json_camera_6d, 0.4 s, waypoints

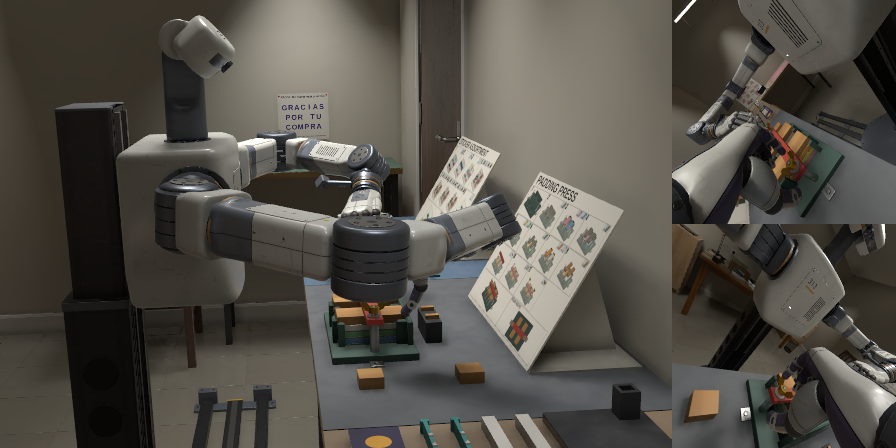R 88 125 1370, -30 88 37, -82 -44 36, 33, tips 15 14 125, 15 80 125, 6 44 74, -10 40 66, -21 39 60. L 45 64 1642, 10 99 -9, 29 6 96, 33, tips 15 -14 124, 15 -80 126, 6 -43 74, -10 -40 66, -21 -39 59. Base. Camera 1328, -3 -98 -21
{"right": {"position": [0.088, 0.125, 1.370], "rotation": [-0.478, 0.195, -0.857, -0.824, -0.437, 0.361], "gripper": 0.033, "thumb": [0.015, 0.014, 0.125], "index": [0.015, 0.080, 0.125], "middle": [0.006, 0.044, 0.074], "ring": [-0.010, 0.040, 0.066], "little": [-0.021, 0.039, 0.060]}, "left": {"position": [0.045, 0.064, 1.642], "rotation": [-0.952, 0.123, 0.281, 0.290, 0.058, 0.955], "gripper": 0.033, "thumb": [0.015, -0.014, 0.124], "index": [0.015, -0.080, 0.126], "middle": [0.006, -0.043, 0.074], "ring": [-0.010, -0.040, 0.066], "little": [-0.021, -0.039, 0.059]}, "base": [0.000, 0.000, 0.000]}

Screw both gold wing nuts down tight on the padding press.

{"right": {"position": [0.088, 0.125, 1.370], "rotation": [-0.478, 0.194, -0.857, -0.824, -0.436, 0.360], "gripper": 0.033, "thumb": [0.015, 0.014, 0.124], "index": [0.015, 0.080, 0.126], "middle": [0.006, 0.044, 0.074], "ring": [-0.010, 0.040, 0.066], "little": [-0.022, 0.039, 0.059]}, "left": {"position": [0.043, 0.061, 1.657], "rotation": [-0.996, 0.085, -0.033, -0.021, 0.141, 0.990], "gripper": 0.033, "thumb": [0.015, -0.014, 0.124], "index": [0.015, -0.080, 0.126], "middle": [0.006, -0.044, 0.074], "ring": [-0.010, -0.040, 0.066], "little": [-0.021, -0.039, 0.059]}, "base": [0.000, 0.000, 0.000]}
